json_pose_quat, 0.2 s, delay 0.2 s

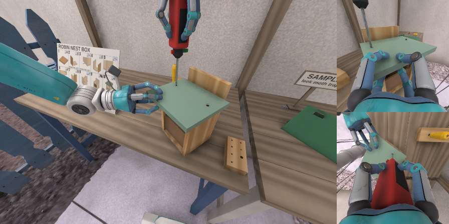R 505 64 1202, 0 2 -100, 60 -80 -2, 34, tips 0 -24 122, 22 0 122, 0 23 122, -26 0 122. L 426 103 1046, 27 -96 -1, -68 -20 70, 17, tips 0 18 121, 19 0 122, 0 -13 123, -13 0 122. Base. Head 12 42. Camera 158 18 1243, 73 16 -67, 21 -98 0
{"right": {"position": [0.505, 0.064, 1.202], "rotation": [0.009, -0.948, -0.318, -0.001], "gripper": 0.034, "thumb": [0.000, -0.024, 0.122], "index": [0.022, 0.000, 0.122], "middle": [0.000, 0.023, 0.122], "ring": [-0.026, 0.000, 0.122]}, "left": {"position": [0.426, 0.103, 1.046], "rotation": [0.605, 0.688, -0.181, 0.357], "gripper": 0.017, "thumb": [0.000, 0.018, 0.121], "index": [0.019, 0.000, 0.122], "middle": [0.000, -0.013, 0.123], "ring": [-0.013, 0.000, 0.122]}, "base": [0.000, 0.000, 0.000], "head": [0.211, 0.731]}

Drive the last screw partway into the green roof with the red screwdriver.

{"right": {"position": [0.503, 0.064, 1.191], "rotation": [0.008, -0.948, -0.318, -0.004], "gripper": 0.019, "thumb": [0.000, 0.015, 0.091], "index": [-0.025, -0.001, 0.073], "middle": [0.003, -0.025, 0.073], "ring": [0.025, -0.001, 0.071]}, "left": {"position": [0.426, 0.103, 1.047], "rotation": [0.607, 0.685, -0.180, 0.359], "gripper": 0.002, "thumb": [0.000, -0.018, 0.089], "index": [-0.027, 0.000, 0.069], "middle": [0.000, 0.031, 0.064], "ring": [0.030, 0.000, 0.066]}}
